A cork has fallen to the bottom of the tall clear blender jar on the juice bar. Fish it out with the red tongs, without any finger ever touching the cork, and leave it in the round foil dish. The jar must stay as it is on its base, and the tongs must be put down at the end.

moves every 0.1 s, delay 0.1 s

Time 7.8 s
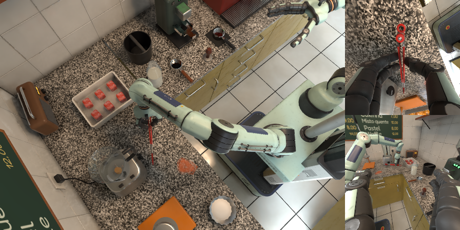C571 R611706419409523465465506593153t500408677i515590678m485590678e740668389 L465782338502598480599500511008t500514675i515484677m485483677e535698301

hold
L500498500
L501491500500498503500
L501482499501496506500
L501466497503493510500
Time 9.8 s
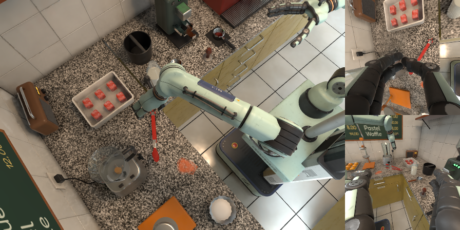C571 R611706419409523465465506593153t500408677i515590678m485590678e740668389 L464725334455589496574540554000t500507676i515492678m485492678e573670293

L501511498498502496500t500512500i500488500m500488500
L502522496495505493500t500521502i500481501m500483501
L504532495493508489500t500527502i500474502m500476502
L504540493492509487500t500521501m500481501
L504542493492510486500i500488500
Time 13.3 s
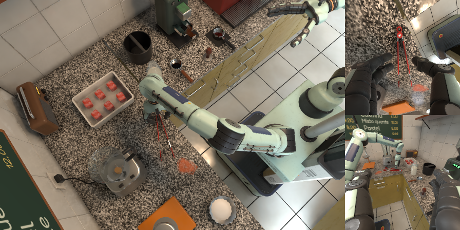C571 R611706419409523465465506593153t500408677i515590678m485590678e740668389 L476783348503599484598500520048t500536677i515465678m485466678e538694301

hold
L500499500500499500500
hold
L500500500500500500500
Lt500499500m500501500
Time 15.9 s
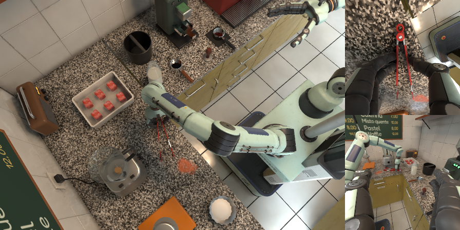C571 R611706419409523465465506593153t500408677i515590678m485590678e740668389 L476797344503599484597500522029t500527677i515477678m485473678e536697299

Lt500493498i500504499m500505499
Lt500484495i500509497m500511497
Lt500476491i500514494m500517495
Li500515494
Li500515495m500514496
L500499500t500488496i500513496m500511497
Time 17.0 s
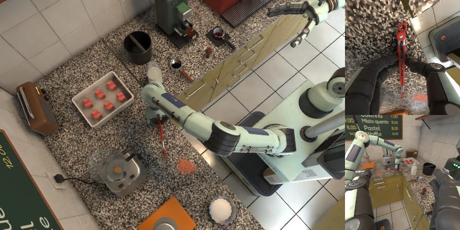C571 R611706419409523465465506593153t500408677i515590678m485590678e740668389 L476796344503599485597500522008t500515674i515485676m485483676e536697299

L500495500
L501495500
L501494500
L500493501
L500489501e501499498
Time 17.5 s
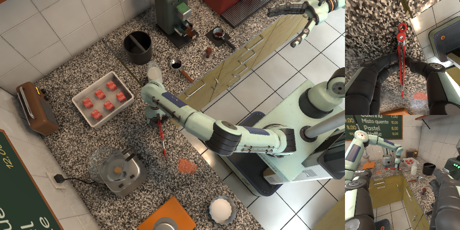C571 R611706419409523465465506593153t500408677i515590678m485590678e740668389 L476793344503599485597500522008t500515674i515485676m485483677e537696299

L500485500
L500480499t500485494m500513495
L500477500
L500483500
L500493500
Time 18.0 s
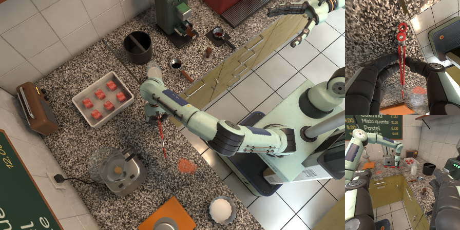C571 R611706419409523465465506593153t500408677i515590678m485590678e740668389 L476784344503599485597500522008t500515675i515485676m485483677e540693299

hold
hold
L500493500500499502500
L500485499501497504500
L501473498502495507500
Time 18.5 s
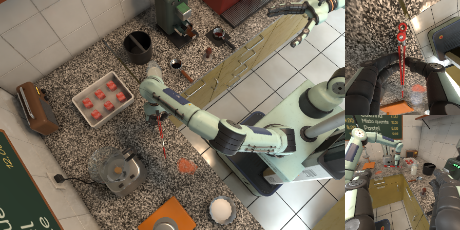C571 R611706419409523465465506593153t500408677i515590678m485590678e740668389 L476781344502599485597502523008t500515675i515485676m485483677e542691298

L501463497503492510500
L500452496504490513500
L500445496505489514500
L500442496506489515500
L500442496507489515500
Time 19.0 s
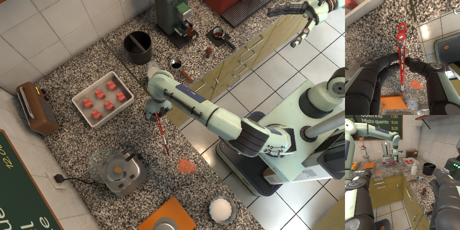C571 R611706419409523464465506593153t500408677i515590678m485590678e740668389 L476758343482598492590519540008t500515675i515485676m485484677e560676295

L500443496507490515500
L500443496508490514500
L500443496509489514500
L499443495509489514500
L499444494510490514500
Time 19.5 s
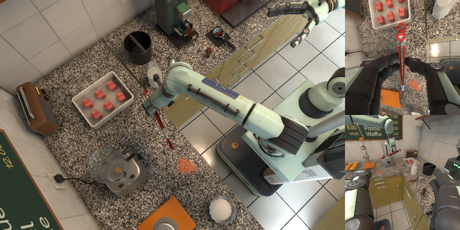C571 R611706419409523464465506593153t500408677i515590678m485590678e740668389 L475728341458591500572534561008t500515675i515485676m485484677e582666294

L499444494510490514500e537488505
L498444493510490514500e535490506
L496445492511490515500e530493505
L495446489512489515500
L493447485512489515500t500486494i500513495m500513494
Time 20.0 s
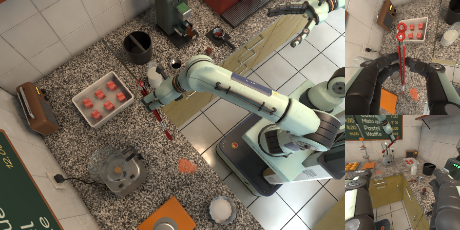C571 R611706419409523464465506593153t500408677i515590678m485590678e740668389 L473698337435575507550536579008t500515675i515485676m485484677e599662296

L491447482512489515500
L489450479512489515500
L485455473513488515500
L481460468512488515500
L478468462511488515500
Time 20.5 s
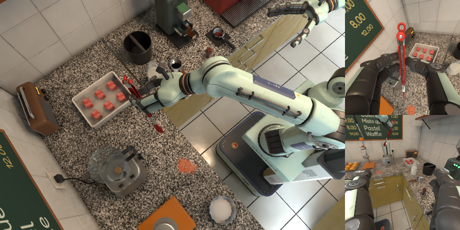C571 R611706419409523465465506593153t500408677i515590678m485590678e740668389 L466672325416554506523524594008t500515675i515485677m485484676e605661297

L475476458510488514500
L473486454508488513500
L471494453507488512500t500489496i500510497m500510496
L471498452506489512500t500496499i500503499m500503499
L472499453506490512500t500499500i500501500m500501500
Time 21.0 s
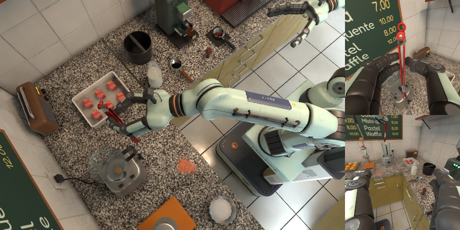C571 R611706419409523465465506593153t500408677i515590678m485590678e740668389 L451662302406533494497511599008t500516675i515485677m485484676e602661297

L475499457505491511500i500501500
L478499464504493509500t500498499m500502499
L484499475503495507500
L491500484502497505500t500495498i500504498m500505498
L497500492t500493497i500505498m500506498
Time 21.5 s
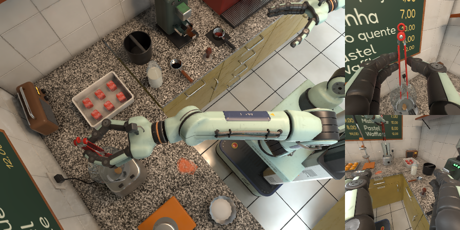C571 R611706419409523465465506593153t500408677i515590678m485590678e740668389 L439661283403519484484501599017t500521677i515482678m485480678e594662298

Lt500492497m500507498
Lt500497499i500502500m500502500
Lt500496499i500503499m500503499
L500501500
L499506499t500497499i500502499m500502499
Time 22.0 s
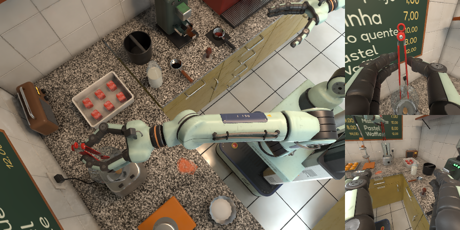C571 R611706419409523465465506593153t500408677i515590678m485590678e740668389 L439661282403517484483500599019t500521677i515481678m485478678e594662298

L497514499500500499500t500499499i500501499m500501499
L495526497501500497500i500500499
L493536497501500496500t500499499m500501499
L492542496501500496500t500498499i500501499
L492543496501500496500t500497499
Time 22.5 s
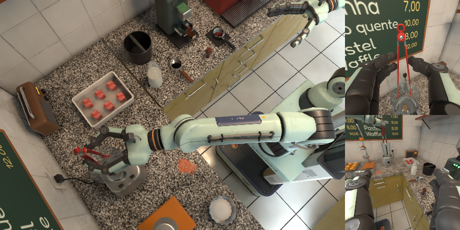C571 R611706419409523465465506593153t500408677i515590678m485590678e740668389 L436674281404522484483500599025t500525677i515478678m485475678e592663298

L492543496501500495500m500504499
L493541497501500495500t500495499m500505499
L494535497501500496500t500496498m500503499
L495529498500500497500t500494498i500503499m500504499
L496525498500500498500t500493498i500504499m500505499
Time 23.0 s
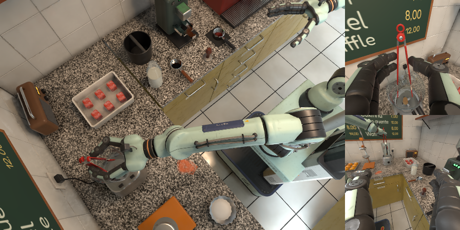C571 R611706419409523465465506593153t500408677i515590678m485590678e740668389 L433695279406529484483500599026t500525677i515478678m485475678e586664299

L496523499500500498500
L496519499500500498500
L498512500i500504499
Lt500496499
Lt500497499i500503499m500503499
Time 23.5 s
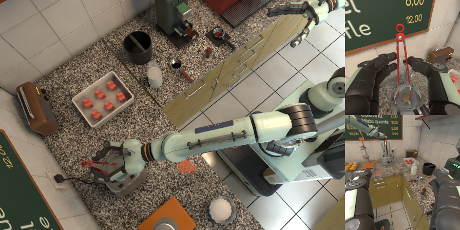C571 R611706419409523465465506593153t500408677i515590678m485590678e740668389 L431704278407532484483500599023t500523677i515478678m485476678e582665303

Li500502499
L500500499t500497499m500502499
L501502501m500503499
L503505503i500504499m500504498
L503507504t500494498i500505499m500506498
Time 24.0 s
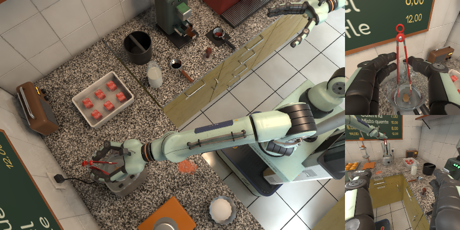C571 R611706419409523465465506593153t500408677i515590678m485590678e740668389 L431705278407532484483500599025t500524677i515478678m485475679e582665304

L502507503
L501507501t500493498
L501506501t500494498e500500498
L501506501e500500495
L501507500t500496499
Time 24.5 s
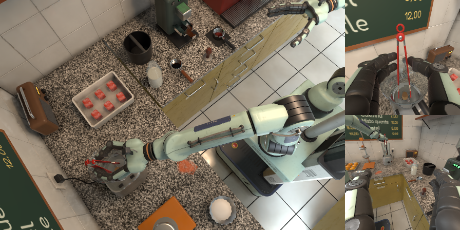C571 R611706419409523465465506593153t500408677i515590678m485590678e740668389 L432708279406531484483500599023t500523677i515479678m485476678e582665308

L501508500m500504499
L500507500
L500503500
Li500503499m500503499
L500500500t500496498
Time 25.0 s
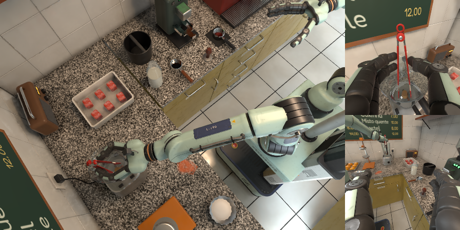C571 R611706419409523465465506593153t500408677i515590678m485590678e740668389 L432711279407532484483500599023t500523677i515479678m485476678e581665307

Lt500497499
hold
Lt500494498i500504499m500505499
Lt500488495i500509497m500509497
Lt500480492i500514495m500515495
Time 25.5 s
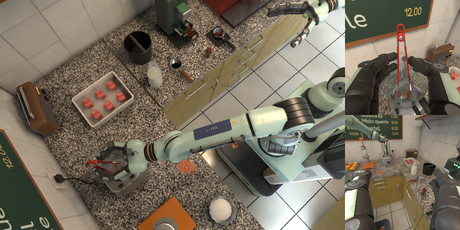C571 R611706419409523465465506593153t500408677i515590678m485590678e740668389 L432712279407532484483500599024t500524677i515479678m485476678e581665307

Lt500479492i500516494m500516495
Lt500483493i500515494
Li500516494m500514495
L500499500
L500494500
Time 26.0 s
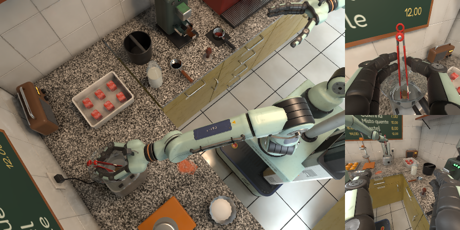C571 R611706419409523465465506593153t500408677i515590678m485590678e740668389 L432711279407532484483500599016t500519675i515481677m485479677e581665307

L500487500
L501479501
L502474500500500501500
L503468501500500502500
L505463501500500503500
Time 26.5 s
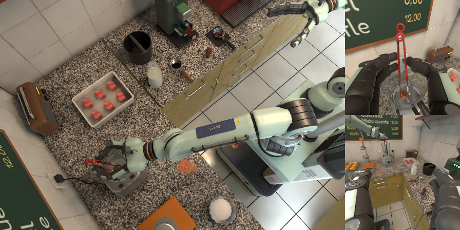C571 R611706419409523465465506593153t500408677i515590678m485590678e740668389 L433702279406531484483500599016t500519675i515481677m485479677e585664304

L506458502499500504500
L506455501499500504500e511497503
L506452501499500504500e510497503
L507450502499500505500e510498502
L508449502499500505500e509498501
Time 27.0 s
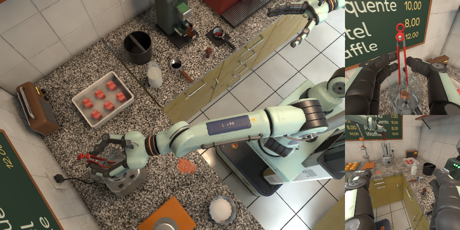C571 R611706419409523464465506593153t500408677i515590678m485590678e740668389 L435679280404524484483500599016t500519675i515481677m485479677e591662305

L507451501499500505500e506499501
L505461501499500504500e504499500
L503474501500500503500e502499500
L502487500e501500500
Le501500501
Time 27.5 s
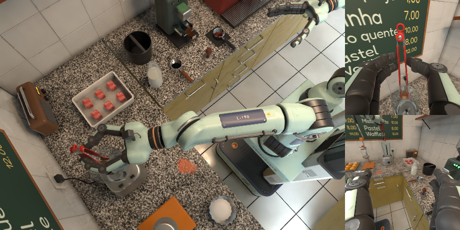C571 R611706419409523465465506593153t500408677i515590678m485590678e740668389 L438659281403518484484500599016t500519675i515481677m485479677e593662305

hold
hold
hold
Le500500498
Le500500496
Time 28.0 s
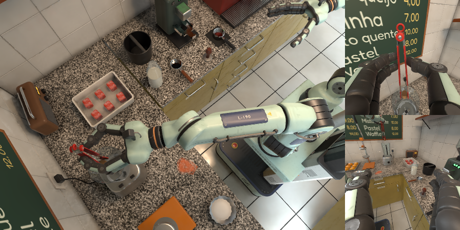C571 R611706419409523465465506593153t500408677i515590678m485590678e740668389 L438659281403518484484500599016t500519675i515481677m485479677e593662304

L500499500e500500494
Le500500494
Le501501495
Le501501495
Le501500495
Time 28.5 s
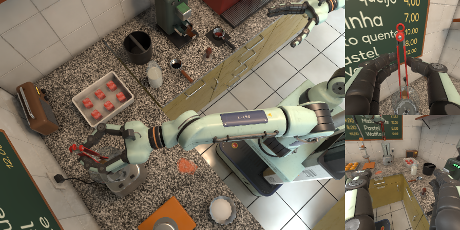C571 R611706419409523465465506593153t500408677i515590678m485590678e740668389 L438659281403518484484500599016t500519675i515481677m485479677e593662302

Le501500495
Lt500484494i500516494m500515495e501500495
Le500501494
L500500500
Le500501495
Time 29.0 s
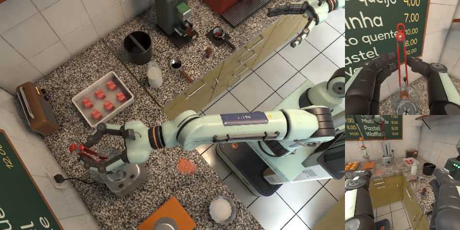C571 R611706419409523465465506593153t500408677i515590678m485590678e740668389 L438658281403518484484500599016t500520676i515482677m485480677e593662299

Le500500494
Le500500494
Le500501495
Le500501494
hold
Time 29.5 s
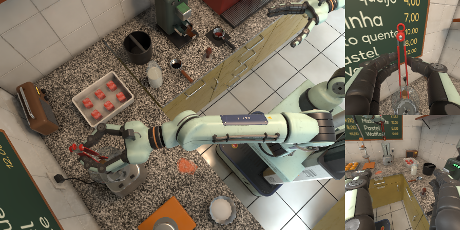C571 R611706419409523465465506593153t500408677i515590678m485590678e740668389 L438659281403518484483500599016t500520676i515482677m485480677e593663296

Le500501495
hold
Le500501494
hold
Le500501494
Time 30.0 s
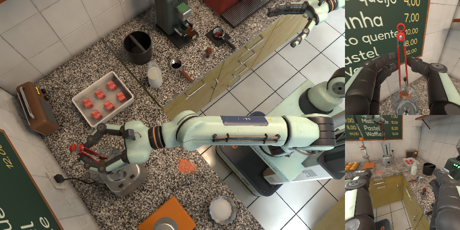C571 R611706419409523465465506593153t500408677i515590678m485590678e740668389 L438658281403518484484500599016t500520676i515482677m485480677e593663293

hold
Le500501494
hold
Le500501494
hold
